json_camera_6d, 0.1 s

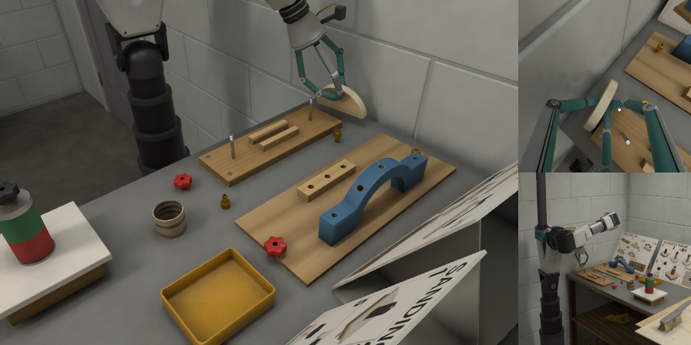R 184 -180 948, 51 71 49, -59 70 -39, 12, tips 0 -17 198, 5 8 196, -5 8 196. Camera 517, -4 -79 -62
{"arm": {"position": [0.184, -0.180, 0.948], "rotation": [0.621, 0.087, -0.779, -0.593, 0.702, -0.395], "gripper": 0.012, "thumb": [0.000, -0.017, 0.198], "index": [0.005, 0.008, 0.196], "middle": [-0.005, 0.008, 0.196]}}

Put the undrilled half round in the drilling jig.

{"arm": {"position": [0.155, -0.208, 0.908], "rotation": [0.793, -0.062, -0.607, -0.377, 0.732, -0.567], "gripper": 0.000, "thumb": [0.000, -0.001, 0.193], "index": [-0.003, -0.002, 0.191], "middle": [0.003, -0.002, 0.191]}}
